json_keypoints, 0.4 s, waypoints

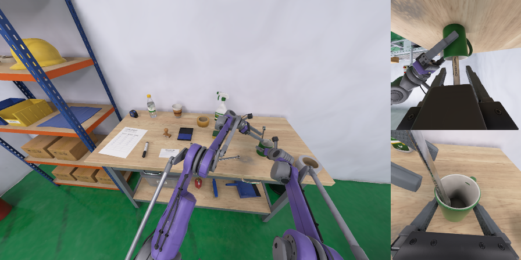R 739 233 44, 63 52 -57, 64 -77 0, 78. L 707 272 137, 52 -72 -46, 81 59 -1, 50. Camera 13 66 682, 49 60 -63, 77 -64 0
{"right": {"points": [663.2, 170.2, 112.9, 707.4, 270.8, 44.1, 769.9, 195.7, 44.0]}, "left": {"points": [644.1, 357.7, 192.6, 734.8, 292.2, 137.1, 678.7, 251.1, 137.5]}}

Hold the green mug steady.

{"right": {"points": [663.1, 170.2, 112.9, 706.7, 271.7, 44.3, 770.6, 194.7, 44.1]}, "left": {"points": [627.3, 381.4, 208.3, 718.0, 315.8, 152.8, 661.9, 274.7, 153.2]}}
